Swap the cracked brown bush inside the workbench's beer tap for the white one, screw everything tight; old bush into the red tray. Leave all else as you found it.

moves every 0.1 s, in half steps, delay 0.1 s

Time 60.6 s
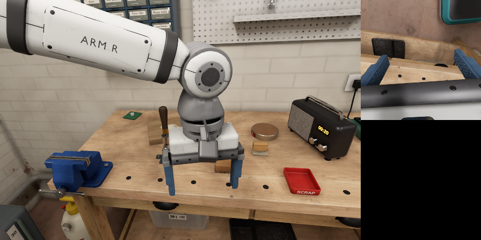C529 R508582326499600499400499491110e422496304

hold
R496498514500502500500
R489494537500506500500
R479490567500510500500
R472488594500516500500
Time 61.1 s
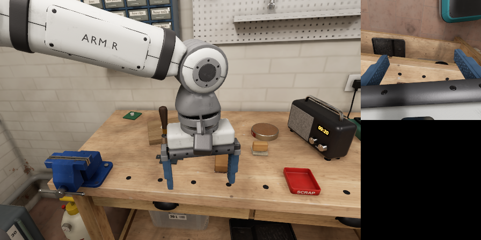C529 R506581330500600499400500494110e421496305

R466486609500520500500
R464484615501522502460
R462484617503526500460
R465484617503528500460
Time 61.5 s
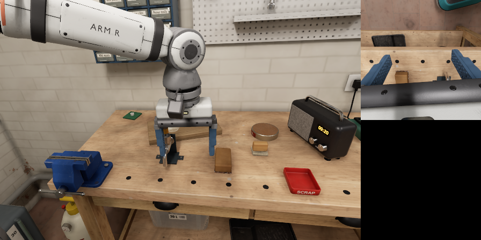C529 R500578352500600499400500508097e421496309

R465482617500528500460
R465484617501528502500
R462484617501528502500
R464484615503528500500
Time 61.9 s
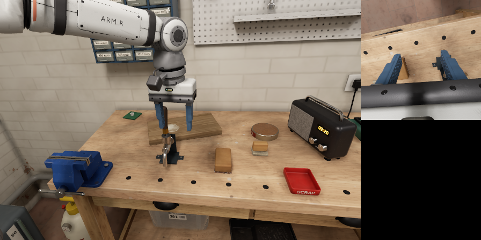C529 R493575376500600499404500528061e423498316

R464484615502528499500
R465484617501526502500
R464484615501524502500
R466484611501520502500
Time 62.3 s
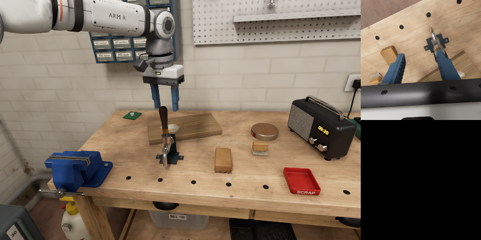C529 R486572400500600499411500546052e426501328

R471488592502516499500
R479492567502510499500
R489494537501506502500
R495496517501502502500
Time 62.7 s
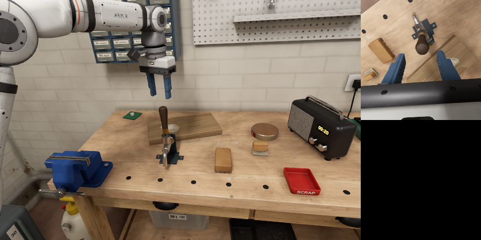C529 R480570417500600499416501555052e428506339

hold
hold
R500502497500504500494
R502508499500528500500
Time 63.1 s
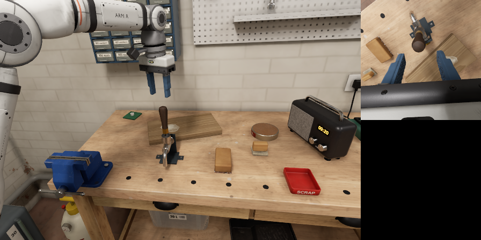C529 R480569418500600500417500555052e429507341

R502514499500556500500
R502520499500582500500
R502524499500598500500
R502524499500604500500
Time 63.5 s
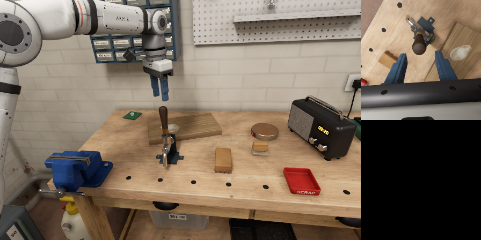C529 R480572418500600500448500585046e429507341

R500526500501606502500
R500526500501606502500
R502526499500606500500
R502526499500606500500
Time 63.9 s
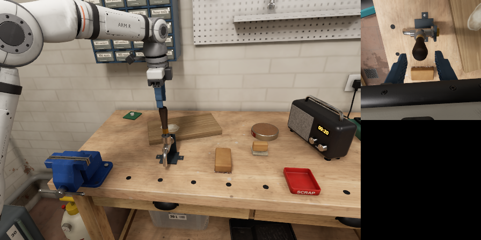C529 R480578418500600500519500598046e429507341

R500526500500606500500
R500524500500606500500
R502524499500606500500
R502524499500606500500
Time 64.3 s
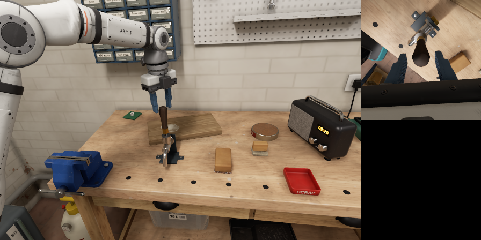C529 R480583418500600499581500559046e430508342

R502524499500602500500
R500522500500586500500
R500516500500566500500
R500508500500538500500
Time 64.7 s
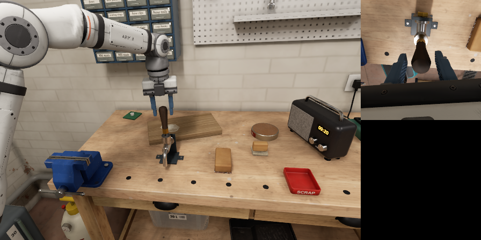C529 R481588418500600499600500497046e430508343

hold
hold
R499500498500500500500
hold
hold
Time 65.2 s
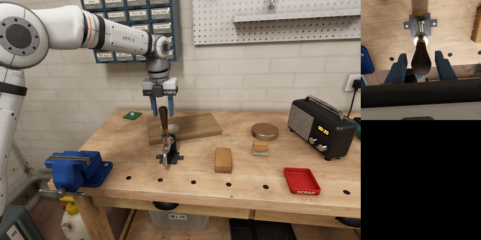C529 R481589418500600499599500486046e430508343

hold
R500500500500500500473
hold
hold
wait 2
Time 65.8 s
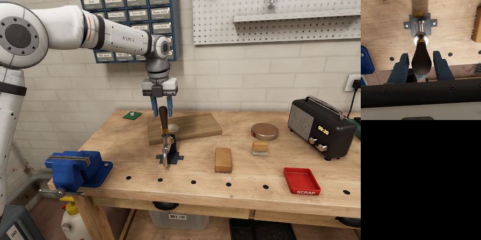C529 R481589418500600499599500485036e430508343

hold
R500500500500492500500
R500500500500450500500
R500500500500404500500
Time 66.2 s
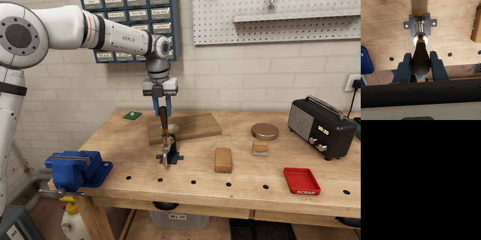C529 R481589418500600499599500487029e430508343

R500500500500378500500
R500500500500372500500
R500500500500372500500
R500500500500372500500
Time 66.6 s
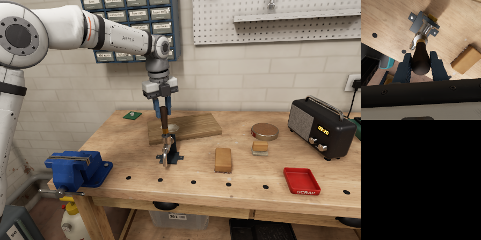C529 R481589418500600499581500559029e430508343

R500500500500372500500
R500500500500372500500
R500500500500372500500
R500500500500372500500
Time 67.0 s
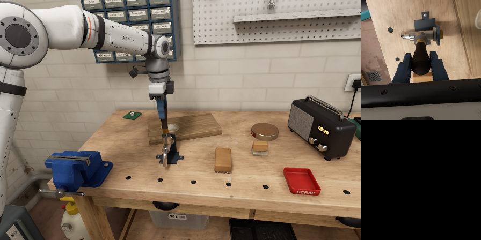C529 R481589418500600500504500600029e430508343

R500500500500372500500
R500500500500372500500
R500500500500372500500
R500500500500372500500
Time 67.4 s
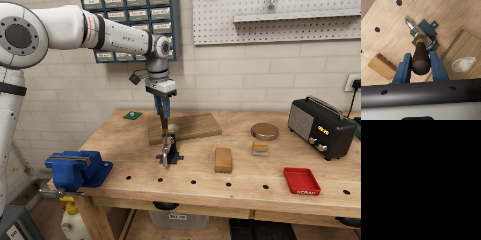C529 R481589418500600499424500565029e430508343

R498500501500372500500
R498500501500372500500
R498500501500372500500
R498500501500374500500
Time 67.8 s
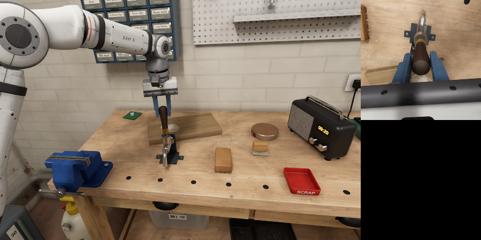C529 R481588418500600499402500481029e430508343

R498500501500374500500
R498500501500372500500
R498500501500372500500
R498500501500372500500
